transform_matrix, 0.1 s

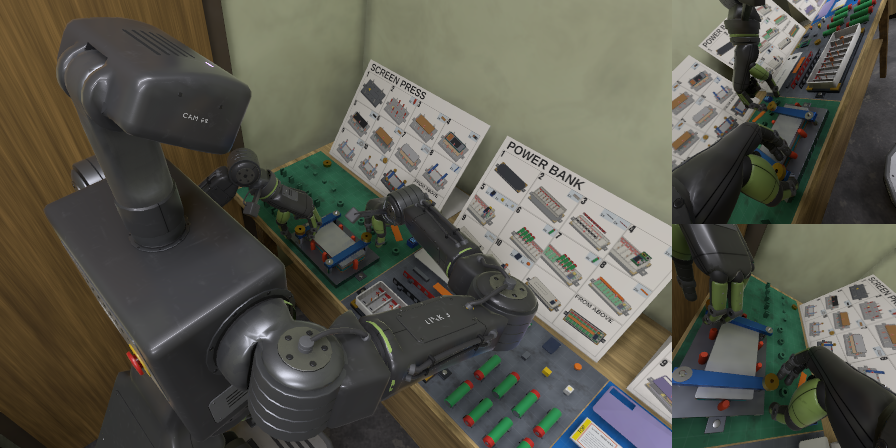R 499 59 68, 0 0 -100, 50 87 0, 33, tips 15 23 125, 24 71 125, 6 71 125, -10 40 66, -21 39 59. L 367 187 68, 0 0 -100, -77 64 0, 33, tips 14 -24 125, 24 -71 126, 6 -72 126, -10 -40 66, -21 -39 60. Base. Camera -83 -402 862, 49 50 -72, 72 -69 1
right matrix: -0.865 0.501 0.000 0.499 0.501 0.865 0.001 0.059 0.001 0.001 -1.000 0.068; gripper: 0.033; thumb: 0.015 0.023 0.125; index: 0.024 0.071 0.125; middle: 0.006 0.071 0.125; ring: -0.010 0.040 0.066; little: -0.021 0.039 0.059
left matrix: -0.639 -0.769 0.000 0.367 -0.769 0.639 0.001 0.187 -0.001 0.001 -1.000 0.068; gripper: 0.033; thumb: 0.014 -0.024 0.125; index: 0.024 -0.071 0.126; middle: 0.006 -0.072 0.126; ring: -0.010 -0.040 0.066; little: -0.021 -0.039 0.060
base: 0.000 0.000 0.000

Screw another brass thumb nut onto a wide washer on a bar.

right matrix: -0.866 0.500 0.001 0.507 0.500 0.866 0.001 0.075 -0.001 0.001 -1.000 0.069; gripper: 0.032; index: 0.024 0.070 0.125
left matrix: -0.641 -0.767 -0.002 0.382 -0.767 0.641 0.000 0.177 0.001 0.002 -1.000 0.068; gripper: 0.032; index: 0.023 -0.069 0.125; middle: 0.006 -0.070 0.125; ring: -0.010 -0.040 0.065
